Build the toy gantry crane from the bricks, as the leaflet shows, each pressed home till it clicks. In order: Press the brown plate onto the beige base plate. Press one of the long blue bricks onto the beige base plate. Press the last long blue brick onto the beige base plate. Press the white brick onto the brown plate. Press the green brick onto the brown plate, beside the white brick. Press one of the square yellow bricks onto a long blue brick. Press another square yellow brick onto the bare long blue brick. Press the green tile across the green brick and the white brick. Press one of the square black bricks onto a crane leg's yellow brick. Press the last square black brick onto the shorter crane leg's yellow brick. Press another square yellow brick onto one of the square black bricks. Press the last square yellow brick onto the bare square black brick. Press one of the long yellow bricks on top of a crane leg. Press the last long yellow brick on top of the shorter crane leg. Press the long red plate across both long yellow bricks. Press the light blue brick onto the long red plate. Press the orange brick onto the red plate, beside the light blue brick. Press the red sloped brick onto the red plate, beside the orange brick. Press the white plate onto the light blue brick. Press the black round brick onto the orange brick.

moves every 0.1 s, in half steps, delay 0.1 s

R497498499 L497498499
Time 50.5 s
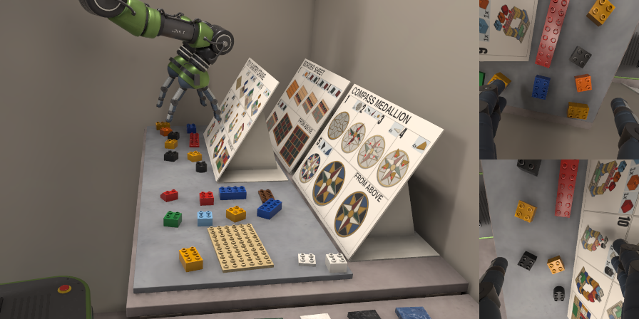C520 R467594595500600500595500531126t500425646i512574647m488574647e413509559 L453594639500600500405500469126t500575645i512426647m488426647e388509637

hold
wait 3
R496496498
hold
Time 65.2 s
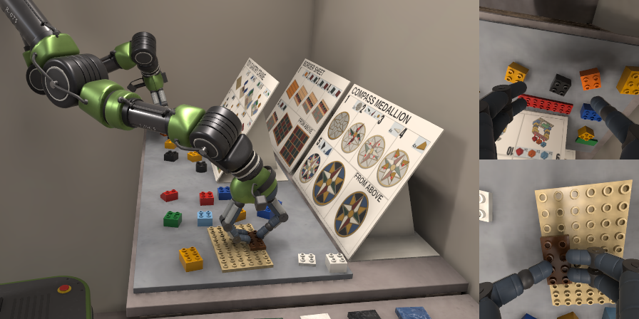C520 R509618456503600500403503477015t500484628i512516630m488516630e415549493 L440601624526596501480505598079t500549645i512452647m488452647e349573625

hold
R495520503
R495508503
R497498502
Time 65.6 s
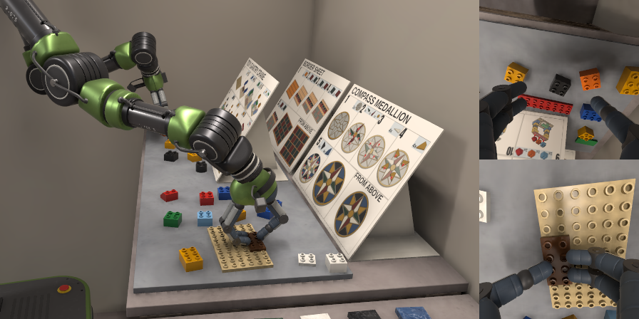C520 R509619456503600500403503477015t500484628i512516630m488516630e416548493 L440602624526596501480505598079t500549645i512452647m488452647e349573625

R497496502
hold
hold
hold
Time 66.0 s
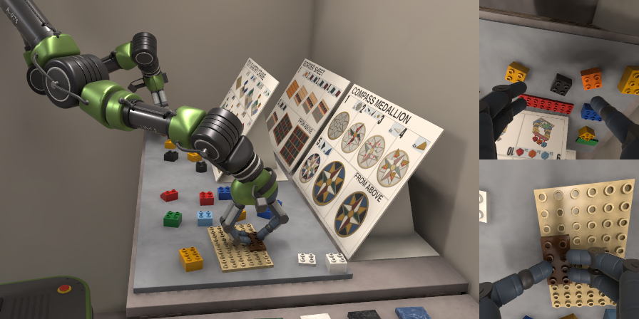C520 R509619456502600500403502477015t500484628i512516630m488516630e415549493 L441602623526597501480505598079t500549645i512452647m488452647e349573625

R497496502t500503499i500497499m500497499
R498494501t500500499i500501500m500501500
Rt500499500i500502500m500502500
R498490501t500497500i500503500m500503500
R497476502500498500500t500494500i500505500m500505500
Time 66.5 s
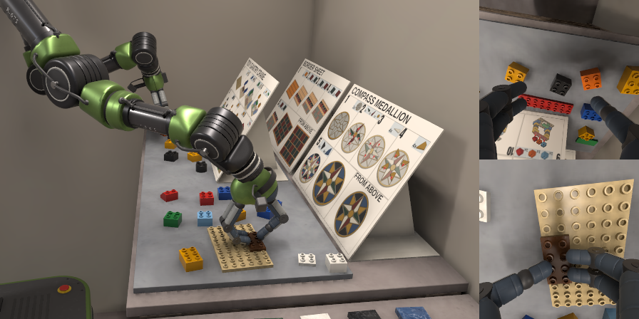C520 R509619456502600500403502477015t500484628i512516630m488516630e415549493 L440602623526597501480505598079t500549645i512452647m488452647e349573625

R496462505500496500500t500486501i500513500m500513500
R493452519500480500500t500486501i500513500m500513500
R489452540500462500500
R484462569500442500500
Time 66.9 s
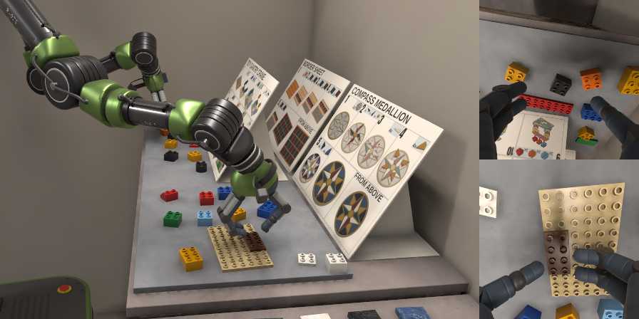C520 R509614457502600500404502473037t500472629i512526631m488527631e415550494 L440602623526597501480505598079t500549645i512452647m488452647e349573625

R480474595500430500500
R476486612501422502500i500501500m500501500
R474490620499416503500
R473494623499414503500
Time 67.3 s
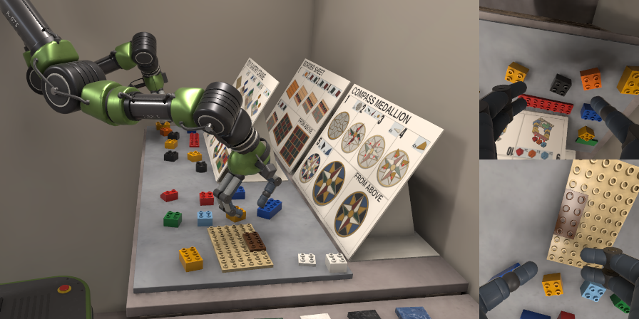C520 R506609471502600501421502439047t500468629i512531630m488531630e413553498 L440602623526597501480505598079t500549645i512452647m488452647e349573625

R472494624501414502500
R473494623501414502500
R473496623501416502500
R474502617498420501500
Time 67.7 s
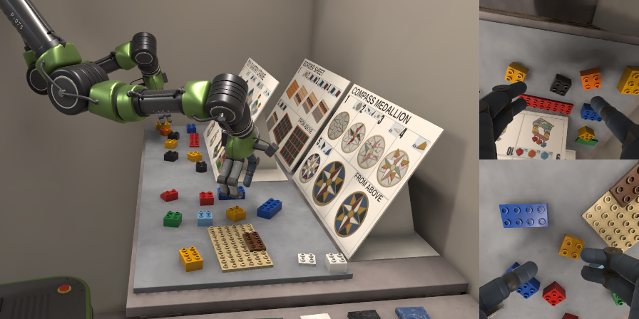C520 R501608495501600500468501405047t500467629i512531630m488532630e413556507 L440602623526597501480505598079t500549645i512452647m488452647e349573625

R476510605498426501500
R482520577501440502500
R488526548501458502500
R493520523501476502500
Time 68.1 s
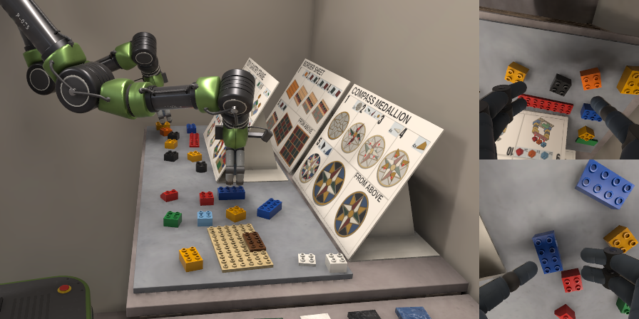C520 R498610511501600499507499400047t500467629i512531630m488532630e414556513 L440602624526597501480505598079t500549645i512452647m488452647e349573625

hold
hold
hold
hold
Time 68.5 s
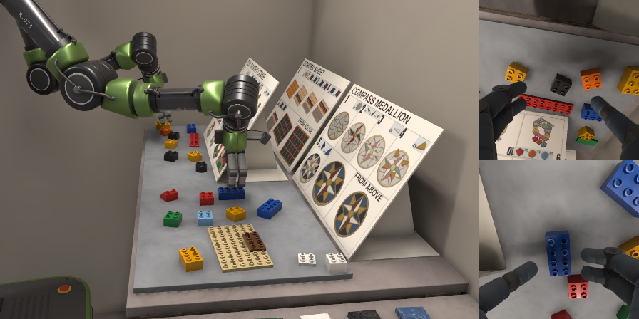C520 R498612514500600500517500402047t500467629i512531630m488532630e416555514 L440602623526597501480505598079t500549645i512452647m488452647e349573625

R496520500t500505500i500495500m500495500
R493540500500498500500
R491548501t500505500i500495500m500495500
R493536500t500505500i500495500m500495500
R496520500499500498500t500505500i500495500m500495500
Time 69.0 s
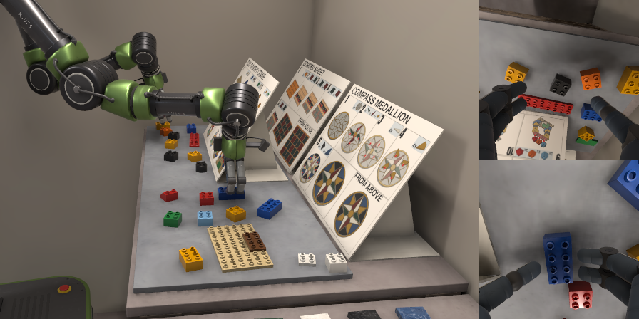C520 R497618514499600500518500402038t500472629i512527630m488527630e416555514 L440602624526597501480505598079t500549645i512452647m488452647e349573625

Rt500505500i500495500m500495500
Rt500505500i500495500m500495500
Rt500499500i500500501m500495500
Rt500507496i500495498m500495498
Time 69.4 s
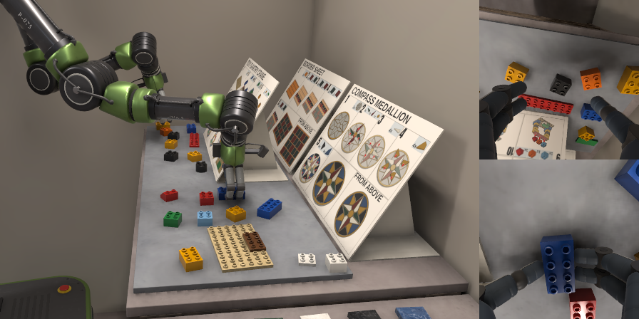C520 R497621513500600500518500402029t500477630i512523631m488523631e415556514 L440602623526597501480505598079t500549645i512452647m488452647e349573625

Rt500516490i500489494m500489494
Rt500522485i500484491m500485491
R497494502t500520487m500485492
R497482502t500519489i500484492m500484492
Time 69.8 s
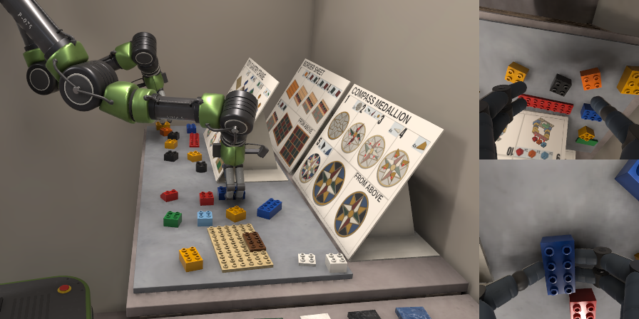C520 R497621513500600500518500402025t500479627i512522630m488521630e415556514 L440602623526597501480505598079t500549645i512452647m488452647e349573625

R493466504t500518490
R475452516502498499500
R450448534501496497500
R424452559501494494500
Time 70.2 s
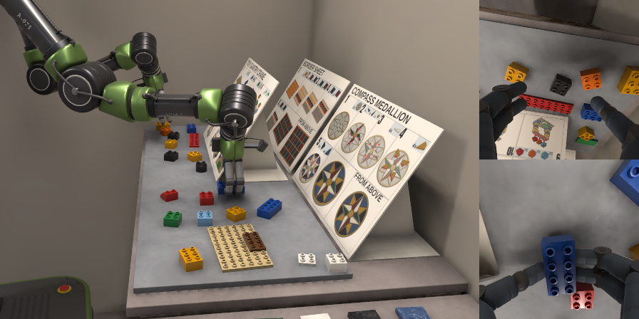C520 R496616514500600500518500402025t500480627i512522630m488521630e414557514 L441602623526597501480505598079t500549645i512452647m488452647e349573625

R410460582500494493500
R414466604501494494500
R428468616502492496500
R451470613503492501500
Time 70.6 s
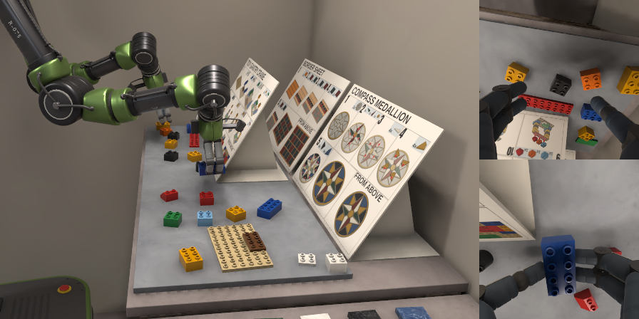C520 R483609527504600500521499402025t500480627i512522630m488521630e399567520 L440602624526597501480505598079t500549645i512452647m488452647e349573625

R467476601501490502500
R481482578
R487486555501494502500t500518491i500483492
R493490530501496502500
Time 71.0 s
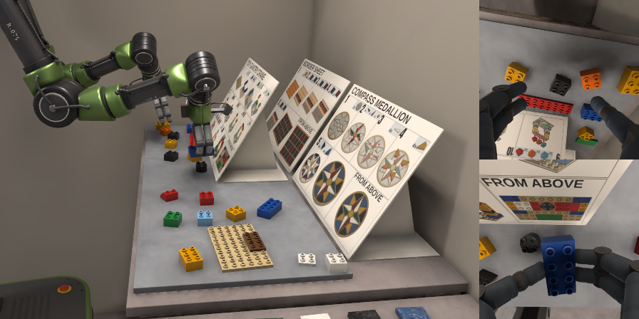C520 R476605545505600501527499404025t500480627i512522630m488521630e394569526 L440602624526597501480505598079t500549645i512452647m488452647e349573625

R495494515
hold
hold
hold
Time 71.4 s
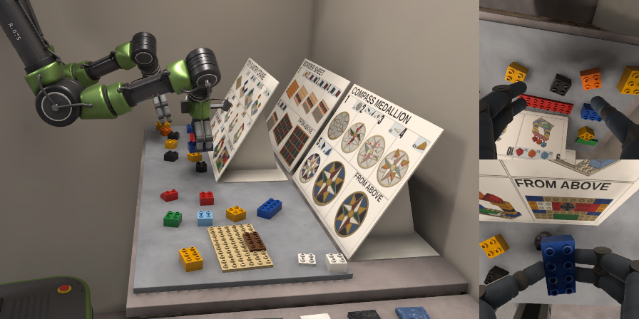C520 R476604549504600501528500404025t500479627i512522630m488521630e395569528 L440602624526597501480505598079t500549645i512452647m488452647e349573625

hold
hold
R499498498
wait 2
R498500501
hold
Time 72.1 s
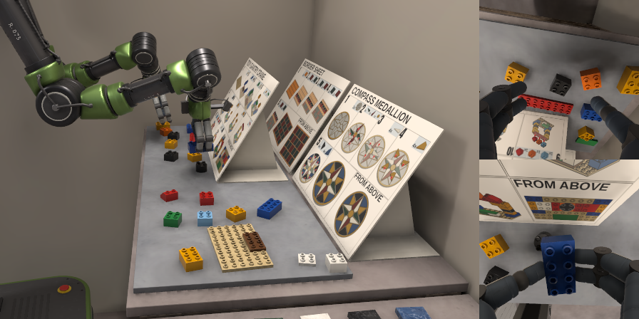C520 R476604549504600501528500404025t500479627i512522630m488521630e395569527 L440602624526597501480505598079t500549645i512452647m488452647e349573625

hold
hold
Rt500517491m500483491 B501496499
B502489498
R499498498 B503481497
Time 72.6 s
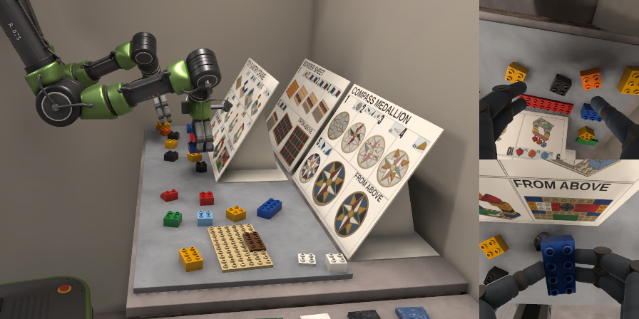C520 R476604548504600501528500404025t500479627i512522630m488521630e396569526 L441602623526596500480505598079t500549645i512452647m488452647e350573623

B504473496
B505465494
B506458493
B507452492
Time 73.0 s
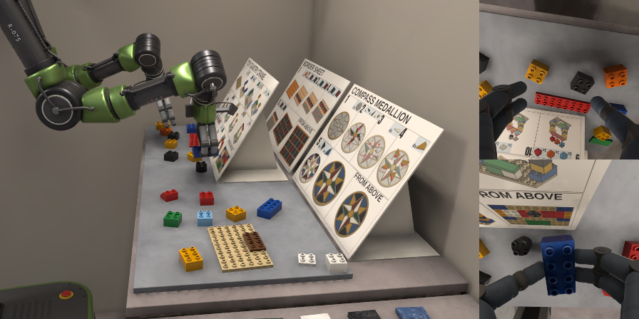C520 R480603537504600501527500404025t500479627i512522630m488521630e399569516 L446602612526596500481505598079t500549645i512452647m488452647e355573614

B507447491
B508442490
B509438490
B509435489
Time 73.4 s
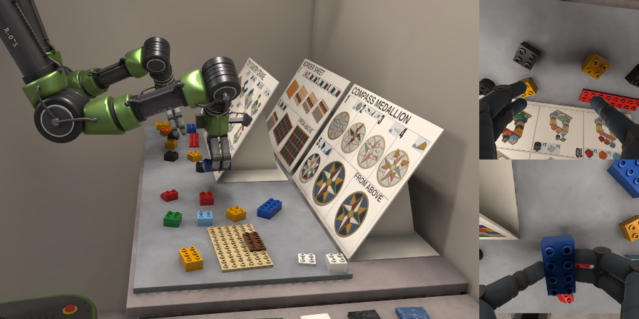C520 R489604512504600501524500403025t500479627i512522630m488521630e407569494 L457602588526596500484505599079t500549645i512452647m488452647e366573593

B509433489
B509432489
B510432489
B509433488
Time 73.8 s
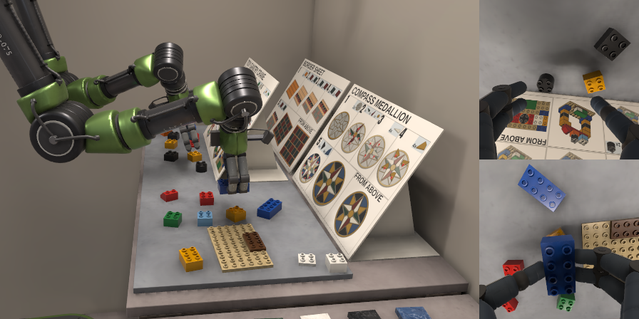C520 R500604481504600501521500402025t500479627i512522630m488521630e417569465 L470602558526597499487505599079t500549645i512452647m488452647e379573565

B509435489
B509438490
B509442490
B508446491
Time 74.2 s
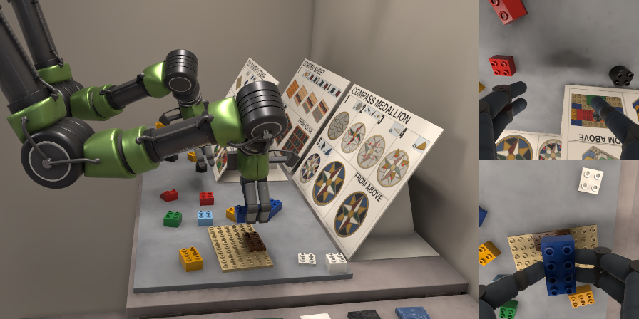C520 R509604449504600501518500402025t500479627i512522630m488521630e426569437 L481602527526597498490505599079t500549645i512452647m488452647e391573538

B507451492
B506458493
B505465494
Rt500517492i500483491m500483490 B504472495
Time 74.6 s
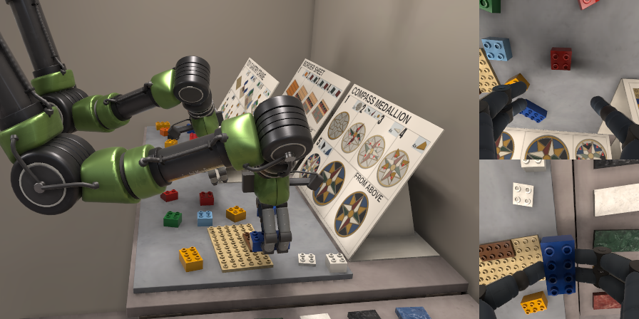C520 R515604425504600501516500401025t500479627i512522630m488521630e432569415 L490602504526597498493504600079t500549645i512452647m488452647e399573517

B503479496
B502487498
hold
hold
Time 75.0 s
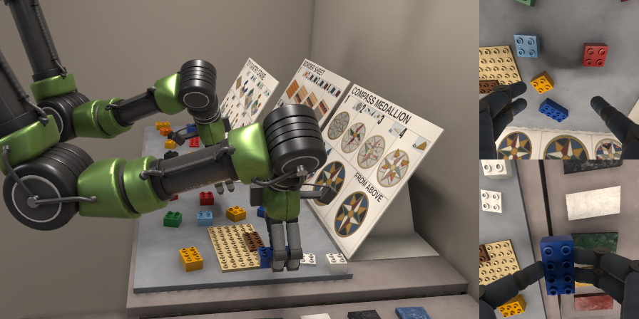C520 R517604414504600501514500401025t500478628i512521629m488521629e434569405 L493602493526597497494504600079t500549645i512452647m488452647e403573508

hold
hold
hold
R497500499
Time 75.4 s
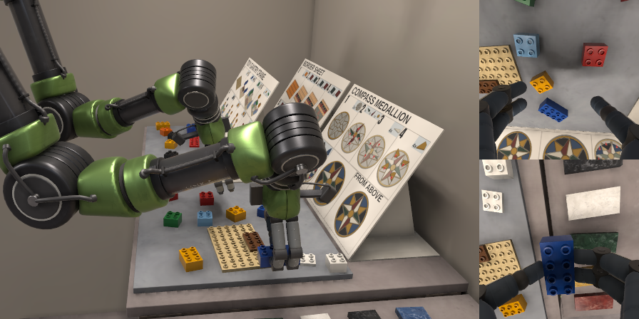C520 R517603415504600501515500401025t500478628i512521629m488521629e434569405 L493602494526596497494505600079t500549645i512452647m488452647e403573508

R488504515500498500500
R476508534498496501500
R456516561498492501500
R442522581497488502500
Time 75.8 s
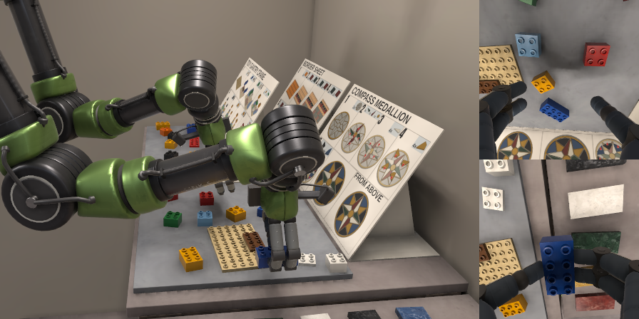C520 R515605418503600500516500401025t500478628i512521629m488521629e431570407 L493602493526597497494505600079t500549645i512452647m488452647e403573507

R432532592498486504500
R436538590498486504500
R450544567499490503500
R467542542498492501500
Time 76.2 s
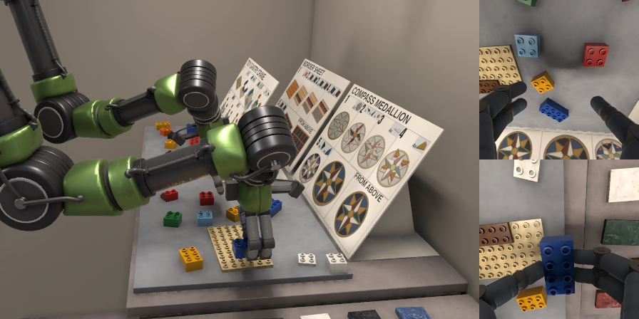C520 R506610432502600499523499403025t500478628i512521629m488521629e425573410 L493602494526597497494505600079t500549645i512452647m488452647e403573507

R484528520
R494512509
hold
hold
